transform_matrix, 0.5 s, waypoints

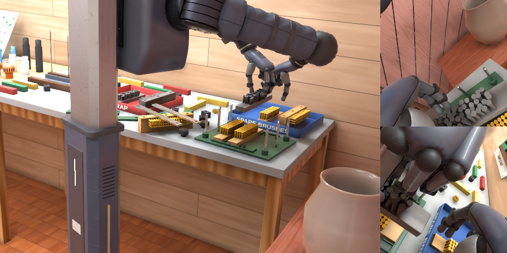R 561 -115 144, 3 2 -100, -21 98 1, 46, tips 15 16 125, 24 77 126, 7 78 125, -10 40 66, -21 39 60. L 441 -128 181, 0 0 -100, -20 98 0, 29, tips 15 -26 124, 24 -69 125, 7 -70 125, -10 -42 57, -21 -40 52. Base. Camera -775 -1063 561, 66 68 -32, 73 -68 6
right matrix: -0.978 -0.208 0.027 0.561 -0.208 0.978 0.015 -0.115 -0.030 0.009 -1.000 0.144; gripper: 0.046; thumb: 0.015 0.016 0.125; index: 0.024 0.077 0.126; middle: 0.007 0.078 0.125; ring: -0.010 0.040 0.066; little: -0.021 0.039 0.060
left matrix: -0.980 -0.199 0.003 0.441 -0.199 0.980 0.004 -0.128 -0.003 0.003 -1.000 0.181; gripper: 0.029; thumb: 0.015 -0.026 0.124; index: 0.024 -0.069 0.125; middle: 0.007 -0.070 0.125; ring: -0.010 -0.042 0.057; little: -0.021 -0.040 0.052
base: 0.000 0.000 0.000

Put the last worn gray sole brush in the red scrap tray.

right matrix: -0.944 -0.211 0.253 0.642 -0.202 0.978 0.060 -0.046 -0.260 0.005 -0.966 0.095
left matrix: -0.978 -0.207 -0.004 0.430 -0.207 0.978 0.001 0.012 0.004 0.002 -1.000 0.172; gripper: 0.014; thumb: 0.016 -0.045 0.119; index: 0.023 -0.059 0.122; middle: 0.006 -0.060 0.122; ring: -0.011 -0.042 0.056; little: -0.022 -0.042 0.051
